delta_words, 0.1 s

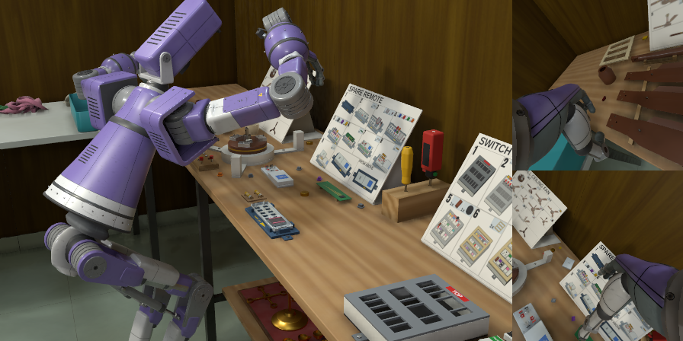R 128 386 1868, 0 100 0, 77 0 64, 96, tips 15 -12 123, 21 106 124, 4 106 125, -13 107 122. L -423 588 2536, 0 100 1, -35 1 -94, 26, tips 16 -19 107, 16 -75 108, 6 -43 74, -10 -40 66. Base. Camera 696, -1 34 94, 100 3 0

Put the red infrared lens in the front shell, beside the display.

R near 1 L up 1 near 1 open 1t500500500i500500500m500500500r500500500 B516520492
